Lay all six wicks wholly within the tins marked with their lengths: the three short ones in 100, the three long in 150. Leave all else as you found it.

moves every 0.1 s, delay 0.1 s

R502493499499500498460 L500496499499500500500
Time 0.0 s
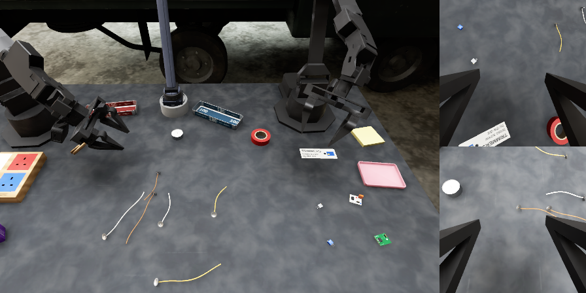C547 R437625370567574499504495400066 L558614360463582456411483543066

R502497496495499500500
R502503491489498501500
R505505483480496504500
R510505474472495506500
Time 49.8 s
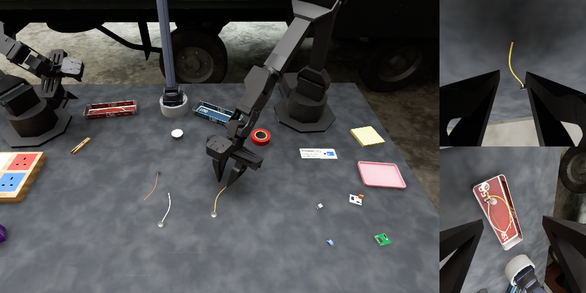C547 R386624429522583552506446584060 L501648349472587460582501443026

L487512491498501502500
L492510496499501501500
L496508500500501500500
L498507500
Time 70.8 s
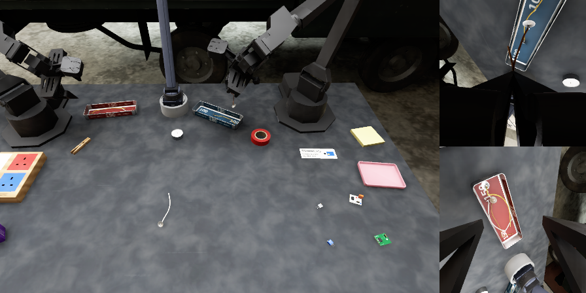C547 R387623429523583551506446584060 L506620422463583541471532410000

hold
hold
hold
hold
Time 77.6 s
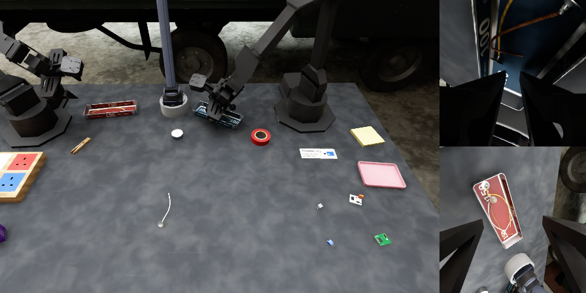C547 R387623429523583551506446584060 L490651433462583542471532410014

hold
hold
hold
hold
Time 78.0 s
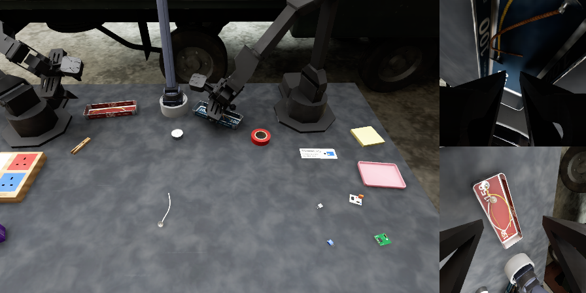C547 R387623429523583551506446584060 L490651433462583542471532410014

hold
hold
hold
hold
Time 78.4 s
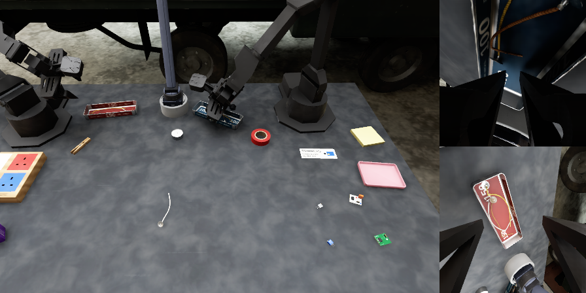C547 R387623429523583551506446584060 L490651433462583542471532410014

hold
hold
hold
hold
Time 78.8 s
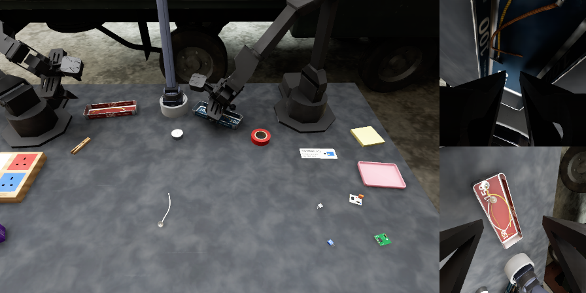C547 R387623429523583551506446584060 L490651433462583542471532410014

hold
hold
L496493499
L495479499499500503500
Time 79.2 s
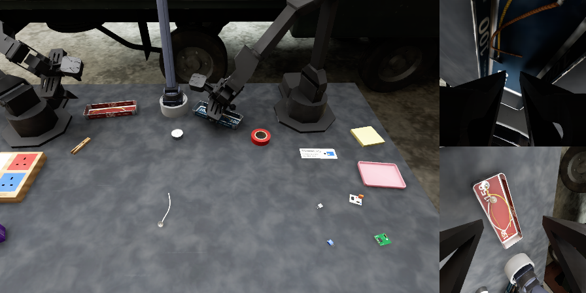C547 R387623429523583551506446584060 L490651433462583542471532410014

L493462497499499504512
L487443487497493503500
L481435474496485500500
L477446455494474495500
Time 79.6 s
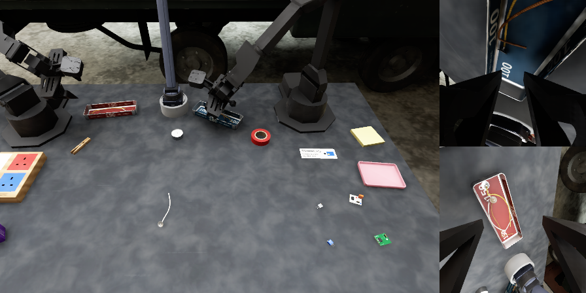C547 R387623429523583551506446584060 L489643431462583540476533409026

L474462439493465491500
L472478427492460490500
L471488422491458490500
L472499420491458489500
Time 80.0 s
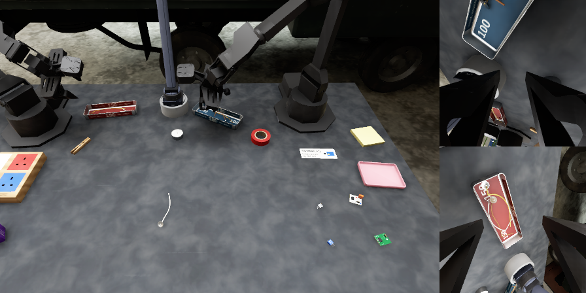C547 R387623429523583551506446584060 L482634414461590520515528405026

L472502420490457490500
L473500420490456492500
L474497421489455493500
L477496422488455495500
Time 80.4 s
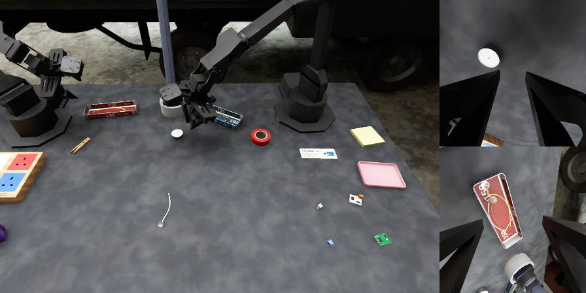C547 R387623429523583551506446584060 L476635393468595498556517419026

L479497422486454496500
L480501421484453498500
L480504421482452499500
L482508426481454500500
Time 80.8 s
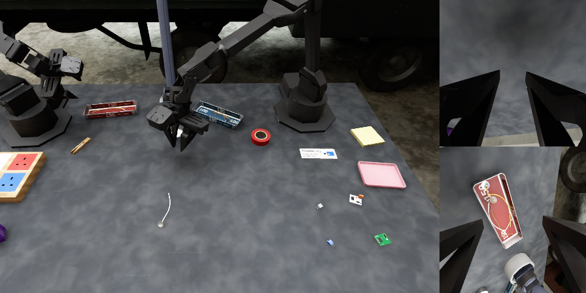C547 R387623429523583551506446584060 L469637367484594469593504463026

L486511435482458501500
L491508450485467502500
L495503465488476503500
L497497478492486502500
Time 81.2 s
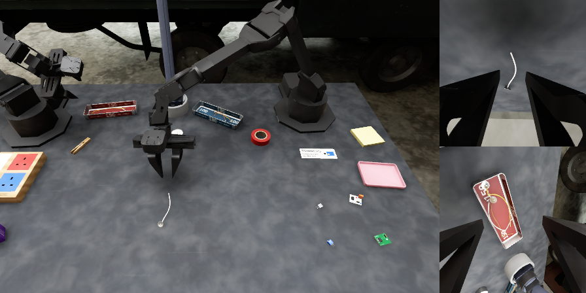C547 R387623429523583551506446584060 L465641350500588452600501503026

hold
hold
hold
L498497490498500502500
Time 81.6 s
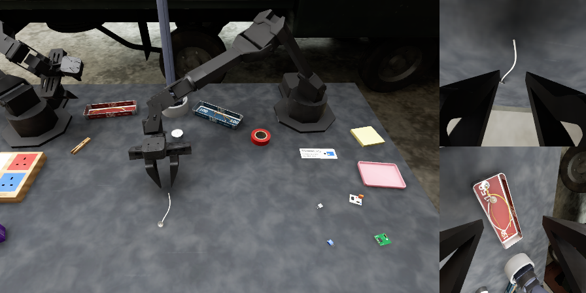C547 R387623429523583551506446584060 L465643346506585447599502514026

L498503484498501502500
L499510478
L500514476
L501513479498500501500
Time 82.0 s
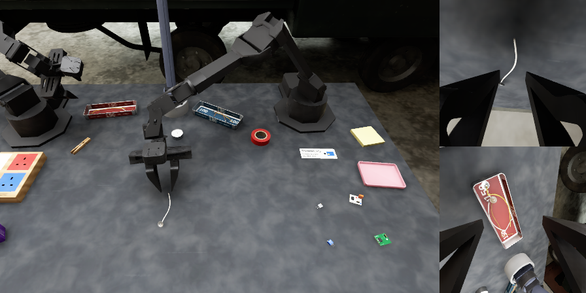C547 R387623429523583551506446584060 L465646344506585447599502514026

L502511485499499501500
L502508491
L501506495499499501500
L500504497499500501500
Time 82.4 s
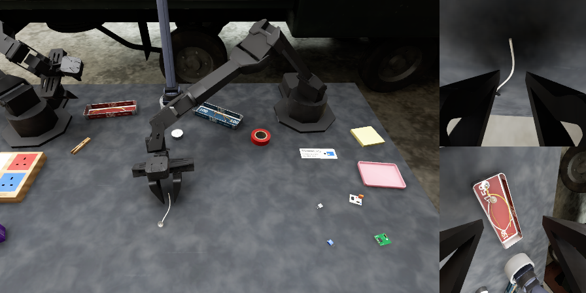C547 R387623429523583551506446584060 L466652339507585447599501515026

L501504498
hold
L501502498500500500475
hold
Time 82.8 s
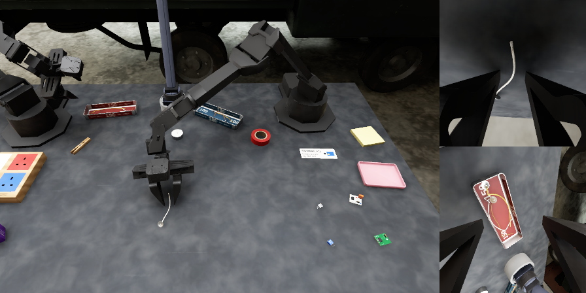C547 R387623429523583551506446584060 L466653339507584447599501514025

hold
hold
hold
hold
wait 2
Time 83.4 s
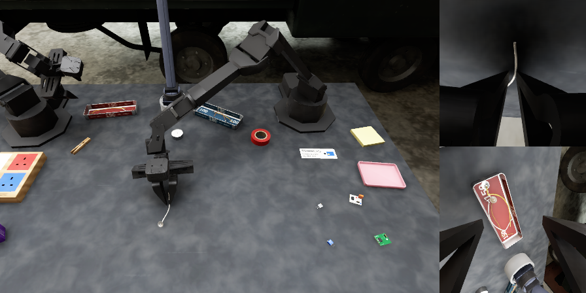C547 R387623429523583551506446584060 L465653339505584447599502514003

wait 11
L504497497500499500500
L499472495498500503500
L496443493496500506500
L496419493496500507500
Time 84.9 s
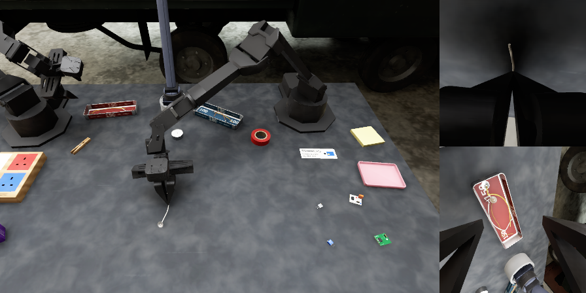C547 R387623429523583551506446584060 L465653339505584447599502514000

L496400495496502508500
L500402507500510505500
L505417522504520502500
L508435538508532501500
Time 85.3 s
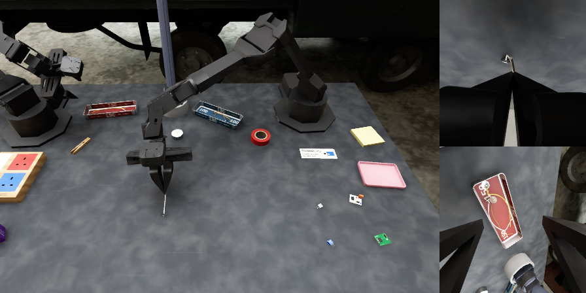C547 R387623429523583551506446584060 L466637339503585447599502510000

L510452552511540500500
L509465561511545501500
L509473566511547503500
L508480570510548505500
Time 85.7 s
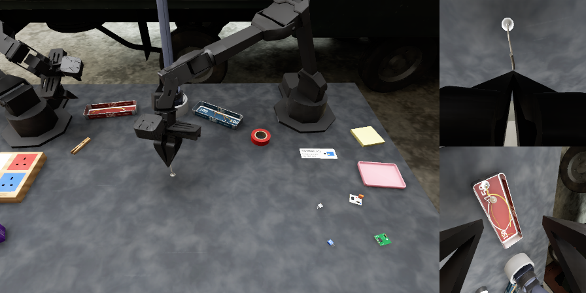C547 R387623429523583551506446584060 L468627353489591460596498471000

L509483572510549506500
L511484571508549507500
L514484571507549509500
L516483573507548510500
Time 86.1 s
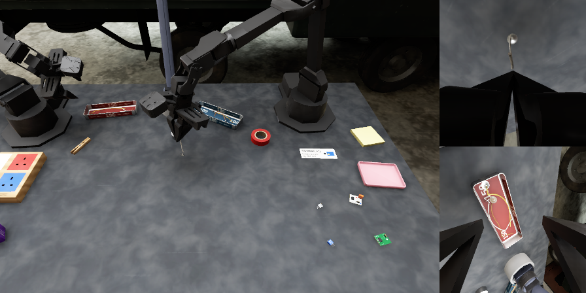C547 R387623429523583551506446584060 L472627377472595487561507421000

L518484575507548512500
L519484577507547513500
L520485578507547515500
L522487578507547516500
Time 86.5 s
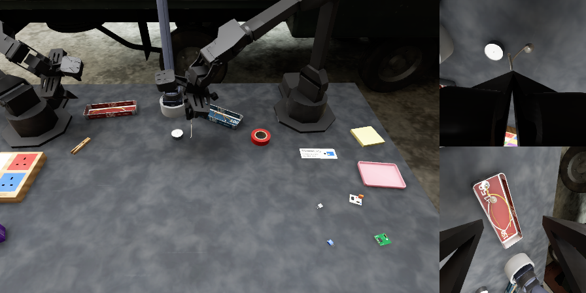C547 R387623429523583551506446584060 L477626397464593510517517403000

L523490575507546517500
L523491567507542517500
L521490558506536515500
L516490544505527513500
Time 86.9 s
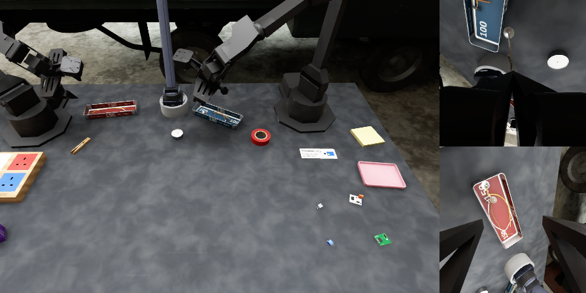C547 R387623429523583551506446584060 L485626421463585539459523412000

L511490532503519510500
L506490519
L503490511501505505500
hold
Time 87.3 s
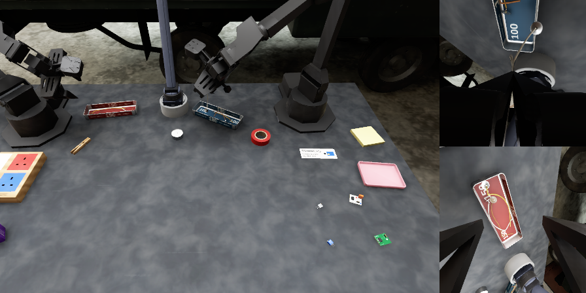C547 R387623429523583551506446584060 L488626430466580549441522422000

hold
hold
hold
hold
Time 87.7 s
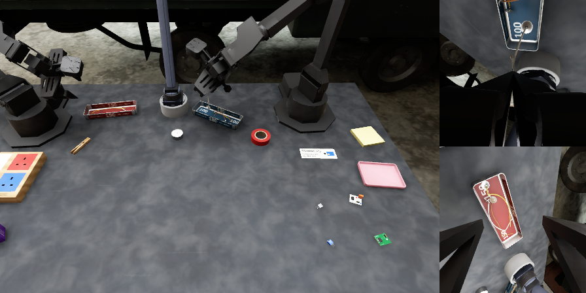C547 R387623429523583551506446584060 L488626431466580550440522423000

hold
hold
hold
hold
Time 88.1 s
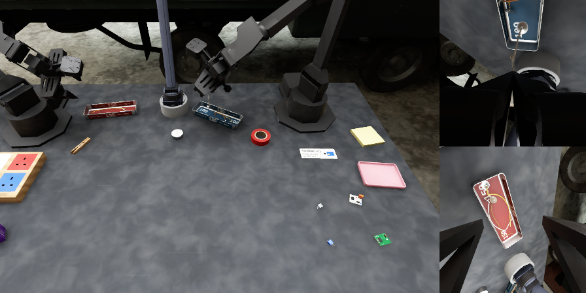C547 R387623429523583551506446584060 L489626431466580550440522423000

hold
hold
hold
hold
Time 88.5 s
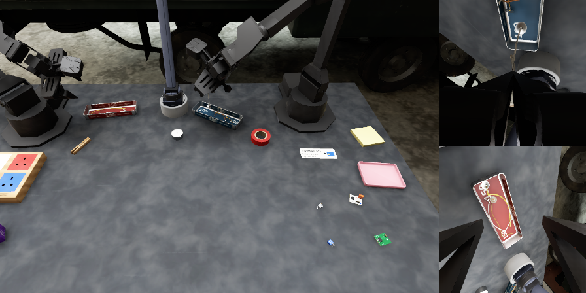C547 R387623429523583551506446584060 L489626431466580550440522423000

hold
L492499504
L485509506500500502500
L486522506500500500500
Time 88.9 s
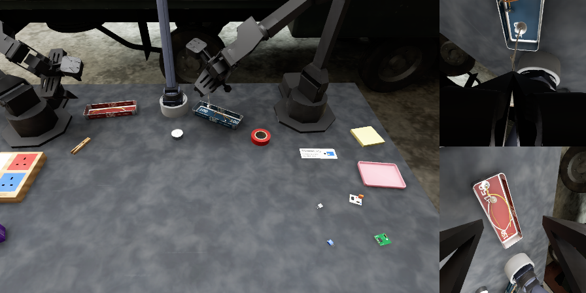C547 R387623429523583551506446584060 L488626431465579550439522424000

L494533504501500499500
L504536500501500499500
L514536496
L525529489500499501500
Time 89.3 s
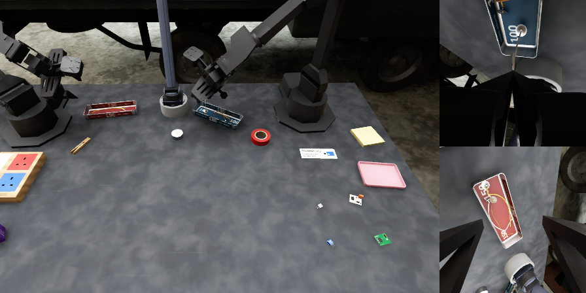C547 R387623429523583551506446584060 L487636433467579551439523424000

L534522484499498503500
L538526484500498501500
L536529487500498500500
L529523490
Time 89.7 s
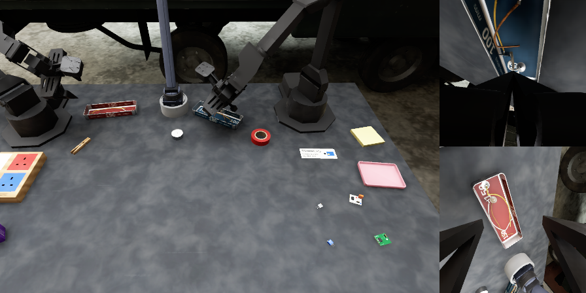C547 R387623429523583551506446584060 L497646429467579551439523424000

L523517492501499499500
L515509495
hold
hold
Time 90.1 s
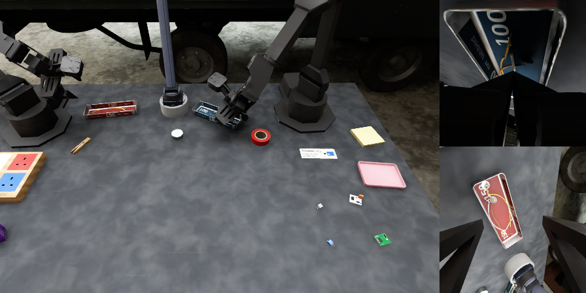C547 R387623429523583551506446584060 L504651426467580551439523424000

hold
L502500500
L502500500501500500514
hold
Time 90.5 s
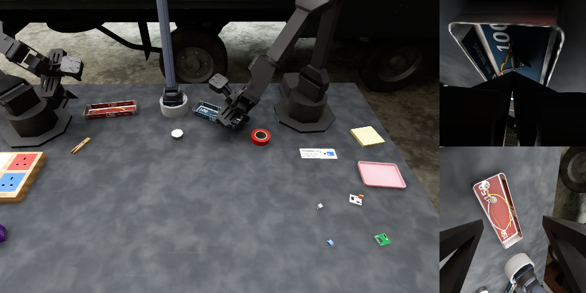C547 R387623429523583551506446584060 L504651426467580551439524424000

L501500501
hold
hold
hold
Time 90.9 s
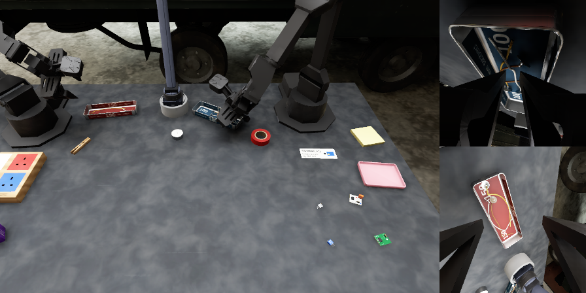C547 R387623429523583551506446584060 L504651426467579551439524424014

hold
hold
hold
hold
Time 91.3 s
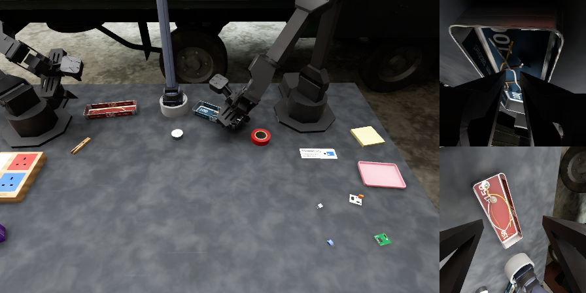C547 R387623429523583551506446584060 L504651426467579551439524424014

hold
hold
hold
hold
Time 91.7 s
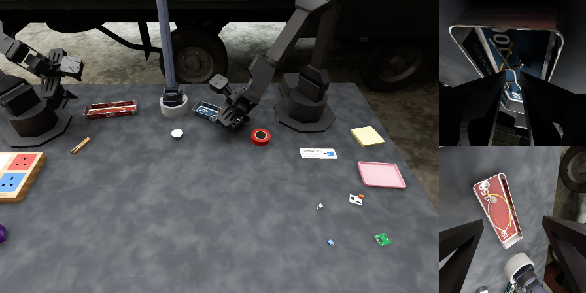C547 R387623429523583551506446584060 L504651426467579551439524424014

L497485498499500502500
L496469495498500504540
L500453490497500504540
L506443484497500505540
L517445476497500504536
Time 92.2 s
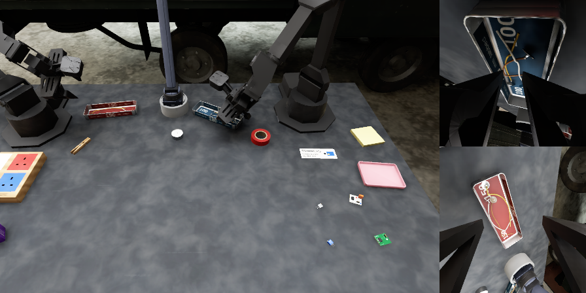C547 R387623429523583551506446584060 L505645425467579551440524424028

L526450469
L531457466497500503500
L531463467
L526469472497500502500
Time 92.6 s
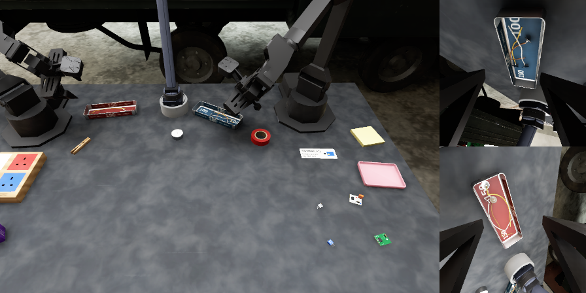C547 R387623429523583551506446584060 L512633419467579551439523424059

L518475479
L510482486
hold
hold
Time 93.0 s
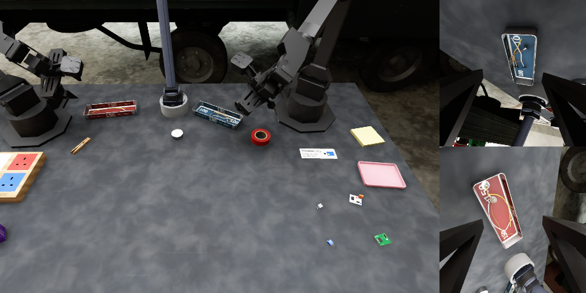C547 R387623429523583551506446584060 L520627412467580551439523424060

hold
L498491497
hold
hold
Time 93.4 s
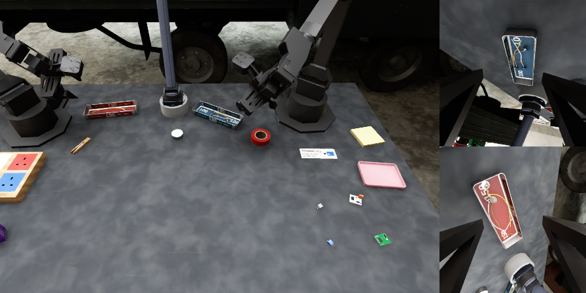C547 R387623429523583551506446584060 L520627412467580551439523424060

hold
hold
hold
hold
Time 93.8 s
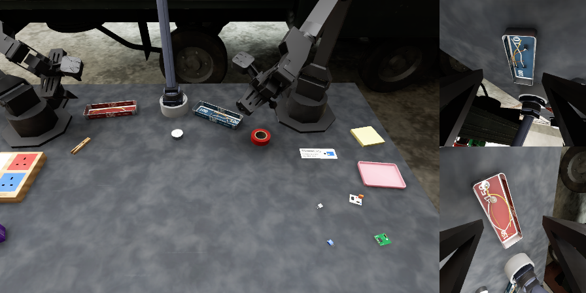C547 R387623429523583551506446584060 L520626412467580551439523424060

done
